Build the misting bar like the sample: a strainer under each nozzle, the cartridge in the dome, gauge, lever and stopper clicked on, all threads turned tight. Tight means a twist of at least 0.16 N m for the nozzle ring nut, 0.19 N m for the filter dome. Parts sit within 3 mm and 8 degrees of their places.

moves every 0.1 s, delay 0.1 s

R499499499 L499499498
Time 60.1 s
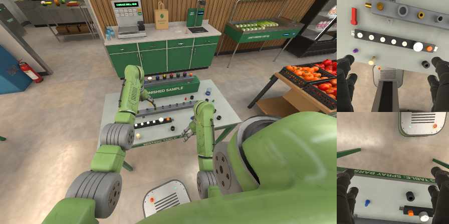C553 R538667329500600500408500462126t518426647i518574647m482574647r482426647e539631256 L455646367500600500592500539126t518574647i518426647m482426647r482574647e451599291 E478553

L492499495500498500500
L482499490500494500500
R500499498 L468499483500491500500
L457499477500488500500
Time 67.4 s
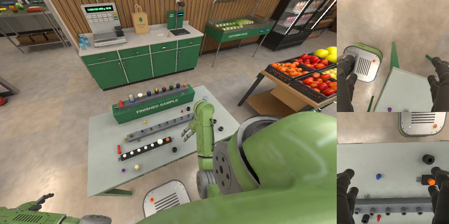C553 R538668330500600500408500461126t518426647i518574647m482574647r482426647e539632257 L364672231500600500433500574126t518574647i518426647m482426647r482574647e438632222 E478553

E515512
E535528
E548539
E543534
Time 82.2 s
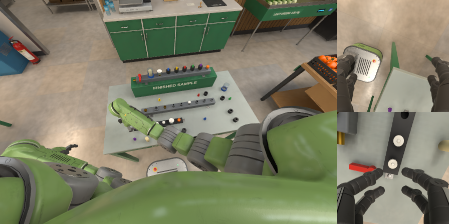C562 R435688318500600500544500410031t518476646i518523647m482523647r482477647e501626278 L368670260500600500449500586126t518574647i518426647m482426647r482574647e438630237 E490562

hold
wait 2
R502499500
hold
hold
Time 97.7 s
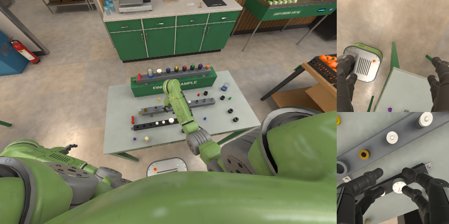C562 R497680343501600501595499469031t518476647i518523647m482524647r482476647e532632276 L368669260500600500449500586126t518574647i518426647m482426647r482574647e438629237 E490562

R459501467500512501500
R460501467499512501500
R463503470499512501500
R470509475500511501500
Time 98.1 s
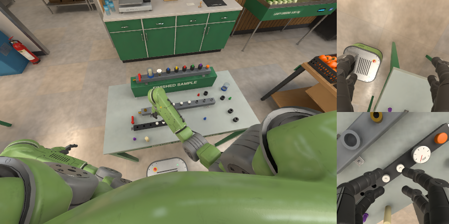C562 R481681330501600500589499454031t518476647i518523647m482524647r482476647e529633272 L368669260500600500449500586126t518574647i518426647m482426647r482574647e438629237 E490562

R479512483500509501500
R490513491499506501500
R497510496499503501500
hold
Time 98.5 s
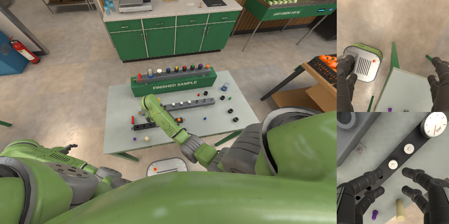C562 R474686324501600500583499444031t518476647i518523647m482524647r482476647e527635270 L368669260500600500449500586126t518574647i518426647m482426647r482574647e438629237 E490562

hold
hold
hold
R501508500501500500500
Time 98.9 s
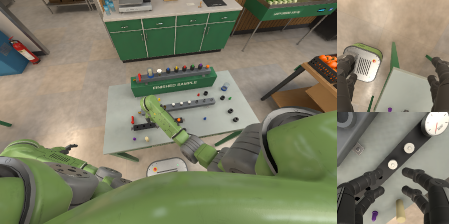C562 R473687324500600500583500444031t518476647i518523647m482524647r482476647e527635270 L368669260500600500449500586126t518574647i518426647m482426647r482574647e438629237 E490562

R502517500
R502518499
R501516499
R501513499
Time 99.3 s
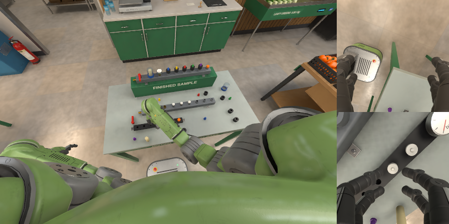C562 R474693324501600500583500444031t518476647i518523647m482524647r482476647e527637270 L368669260500600500449500586126t518574647i518426647m482426647r482574647e438629237 E490562

R501510499t500504500i500497500m500497500r500503500
R501507499t500506500i500495500m500495500r500505500
R501504499m500495500
Rt500505500i500495500m500495500r500505500
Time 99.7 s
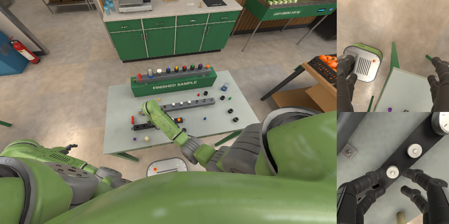C562 R474698324500600500583500444024t518481647i518520647m482521647r482479647e528638269 L368669260500600500449500586126t518574647i518426647m482426647r482574647e438629237 E490562

Ri500495500m500495500r500505500
Rt500504498i500495498m500494498r500505498
Rt500508497i500490496m500490496r500509496
R501499500t500511495i500486494m500487494r500512494
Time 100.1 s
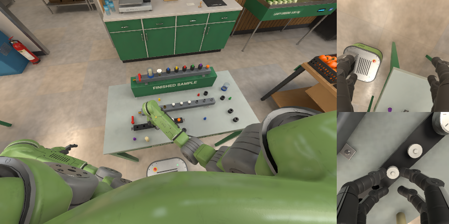C562 R474698324500600500583500444017t518484646i518517646m482513645r482486645e528638269 L368669260500600500449500586126t518574647i518426647m482426647r482574647e438629237 E490562

R501494500t500510496m500490496r500510496
R501488499t500511496i500485495m500493498r500507498
R501483499
R502479500
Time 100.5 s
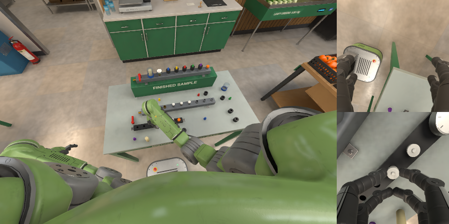C562 R474694324500600501583500444016t518485646i518517646m482506643r482493642e528638269 L368669260500600500449500586126t518574647i518426647m482426647r482574647e438629237 E490562

R507472503500499500500t500509497m500497499
R515467507500497500500t500508497i500487495m500498499r500502499
R527470513499495500500t500507497i500489496m500500499r500501500
R538477519499494499500t500507498i500491497m500501501r500499501
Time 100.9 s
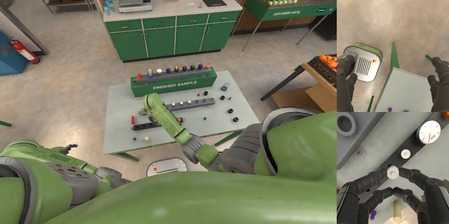C562 R478682327500600501585501447016t518485646i518516646m482506643r482493643e529635270 L368669260500600500449500586126t518574647i518426647m482426647r482574647e438629237 E490562

R544485523500494499500t500506498m500502501r500498501
R546491525500494499500i500492497
R547495525500494499500t500506498r500498501
R547498524500494500500t500505498i500494498m500502501r500498501
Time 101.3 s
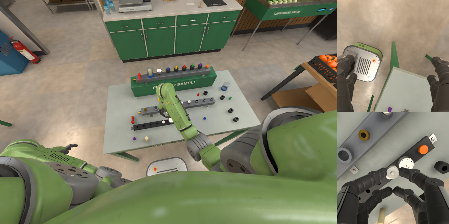C562 R496676337500600500589500455016t518484647i518517646m482508644r482491644e533632272 L368669260500600500449500586126t518574647i518426647m482426647r482574647e437629237 E490562

R547500524501494500500m500503501r500498501
R546500524501494499500r500498500
R546499524500495499500
R547499524500495499500i500493498m500500499
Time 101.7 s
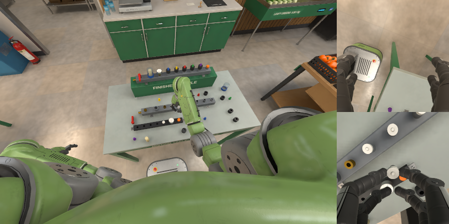C562 R517676348500600500593500463017t518484647i518517646m482510645r482489644e537630275 L368669260500600500449500586126t518574647i518426647m482426647r482574647e437629237 E490562

R547499524501494499500t500507498i500490497m500497499r500503499
R546500524501494499500t500508497i500488496m500495498r500505498
R545500524501494500500t500509497i500487495m500495498r500506498
R544499523501494500500t500508497i500488496r500503499
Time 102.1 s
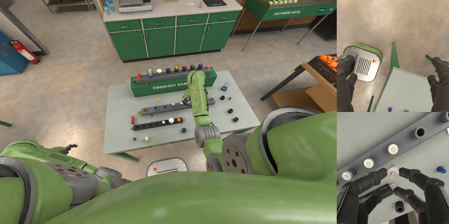C562 R539676361500600500596500472016t518485647i518517646m482507643r482493643e543627285 L368669260500600500449500586126t518574647i518426647m482426647r482574647e437629237 E490562

R538499520500494499500t500507497i500490496m500499500r500500501
R531500516500495499500t500506498i500491497m500502501r500498501
R522502510501497499500t500505498i500493498m500503501r500497501
R512504505501498500500m500503501r500497501
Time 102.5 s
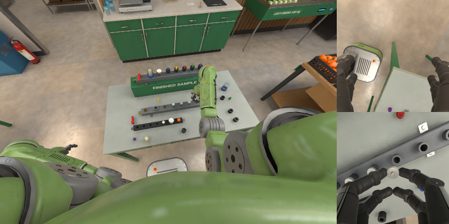C563 R553677368500600500598500479016t518484647i518517646m482508644r482491644e547624292 L368669260500600500449500586126t518574647i518426647m482426647r482574647e437629236 E490562

R505503501t500504498i500494498m500503501r500497501
hold
Rt500506498i500492497m500499500r500501500
R500499500t500508497i500489496m500496498r500505498
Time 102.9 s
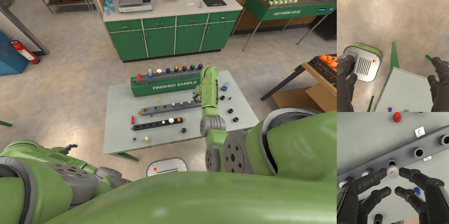C562 R554678369500600500598500480017t518484646i518517646m482510644r482489645e548624293 L368669260500600500449500586126t518574647i518426647m482426647r482574647e437629237 E490562

R500500500t500510497i500486495m500492497r500508497
R499507500m500494497r500506497
R499514499m500496499r500503499
R500517499t500508497i500489496m500499500r500501500
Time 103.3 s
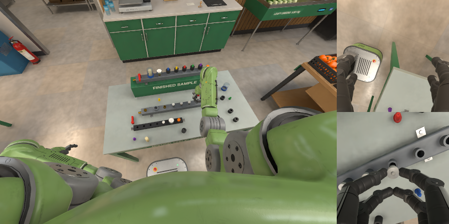C562 R554680369500600500598500480016t518485647i518517646m482506643r482493643e548625293 L368669260500600500449500586126t518574647i518426647m482426647r482574647e437629236 E490562

R500516499t500506498i500491497m500502501r500498501
R500513499t500505498i500493498m500504501r500496501
R500509499t500503499i500495499m500503501r500497501
R501506499t500501500i500498500m500499500r500501500
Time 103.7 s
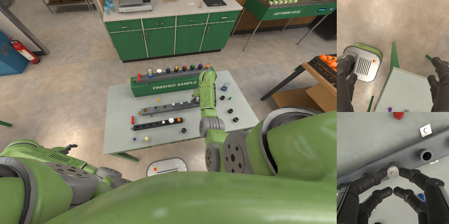C562 R554687369500600500598500480017t518485647i518517647m482509644r482491644e548627292 L368669260500600500449500586126t518574647i518426647m482426647r482574647e437629236 E490562

R501504499t500499500i500500499
Ri500501499m500499499r500501499
R500500499t500498500i500502500m500501500r500499500
Rt500498500i500502500m500503500r500497500
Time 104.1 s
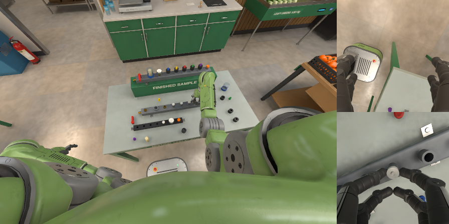C562 R554688369500600500598500480020t518483647i518519646m482508643r482492644e548627292 L368669260500600500449500586126t518574647i518426647m482426647r482574647e437629236 E490562

Rt500495500i500505500m500508501r500492501
Rm500511502r500490502
Ri500502500m500510502r500490502
Rm500507502r500493502
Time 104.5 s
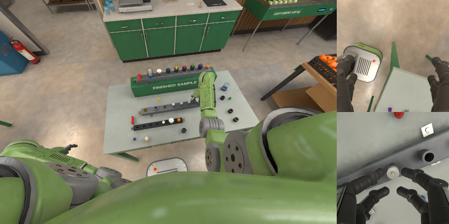C562 R554688369500600500598500480029t518478647i518523646m482517645r482483645e548627292 L368669260500600500449500586126t518574647i518426647m482426647r482574647e437629236 E490562

R500499498m500505501r500495501
Rm500503501
R500499499
hold
hold
